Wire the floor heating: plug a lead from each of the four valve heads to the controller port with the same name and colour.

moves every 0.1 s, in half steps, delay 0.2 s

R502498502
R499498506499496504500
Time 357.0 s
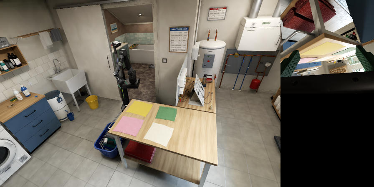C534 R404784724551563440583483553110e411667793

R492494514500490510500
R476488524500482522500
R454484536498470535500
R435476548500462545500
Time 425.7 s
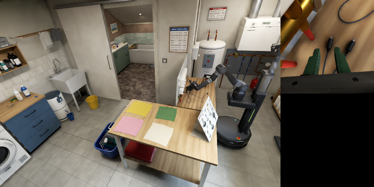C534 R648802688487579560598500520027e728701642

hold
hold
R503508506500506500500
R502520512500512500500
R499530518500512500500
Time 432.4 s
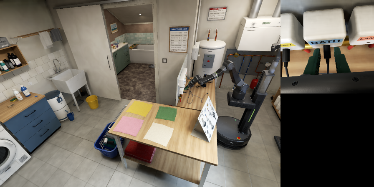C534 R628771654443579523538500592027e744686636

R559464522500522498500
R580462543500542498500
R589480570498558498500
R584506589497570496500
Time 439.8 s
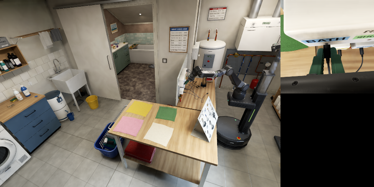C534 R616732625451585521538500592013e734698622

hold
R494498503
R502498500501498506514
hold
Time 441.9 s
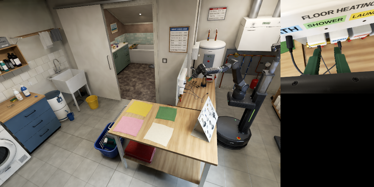C534 R636732645453583530555501584027e756678632

R566552612500544502500
R566556610500548502500
R566556610502550500500
R565558608502550500500
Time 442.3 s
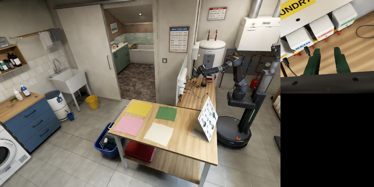C534 R648742666463583542575501566027e759676637

R563560609502550500500
R563560609502552500500
R563560607502552500500
R563560605502552500500
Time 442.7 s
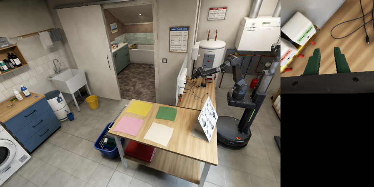C534 R661755690480582553594501534027e758676644

R565562604502552500500
R563562605502550500500
R562562603502548500500
R560564601502544500500
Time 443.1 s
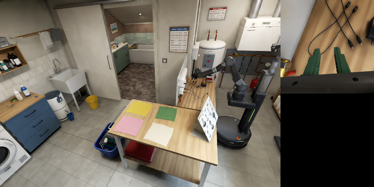C534 R674769712502582558600500496027e751681653

R560566601502542500500
R560566599502540500500
R559566595502536500500
R556568588502530500500
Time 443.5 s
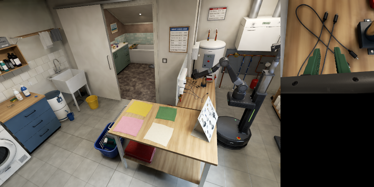C534 R689785737524581553591500459027e743691670

R547564575502524500500
R535548551500516500500
R521530529500508500500
R510512512502504500500
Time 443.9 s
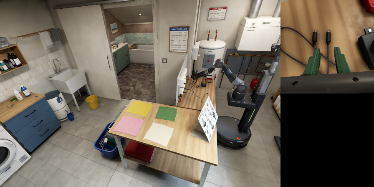C534 R700799755535581548581500441027e739700682

R504504501
hold
hold
hold
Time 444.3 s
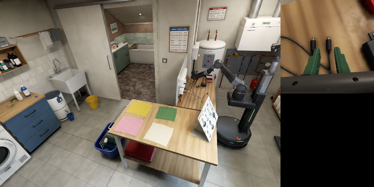C534 R702802758537580547579500438027e738702684

hold
R500498498
R499498496
hold
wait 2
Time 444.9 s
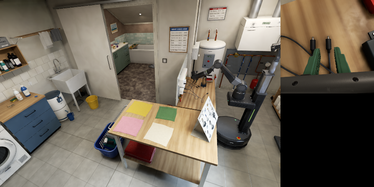C534 R701802757536580547579500439027e738702684

R507510503500502500500
R511522506500504500500
R516530509498506500500
R516532511
R515528514
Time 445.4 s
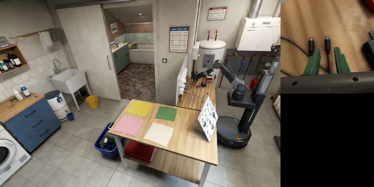C534 R703805758537580546578500437027e738703685

R514522512
R510516508
R505508503
R502502502
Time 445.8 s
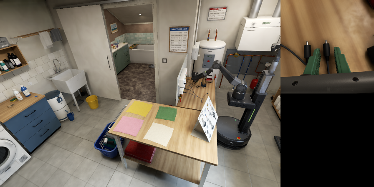C534 R706812761538581545577500436027e737706688

hold
R502498500502500500473
hold
R502498498
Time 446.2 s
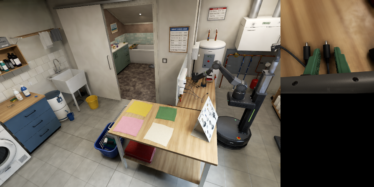C534 R706812762538581545577500436027e737707689

hold
hold
hold
hold
hold
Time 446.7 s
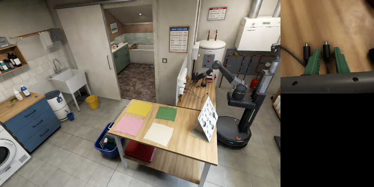C534 R706812762538580546577500436016e737707689

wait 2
R501484496
R499464492
R497432484
R496408474
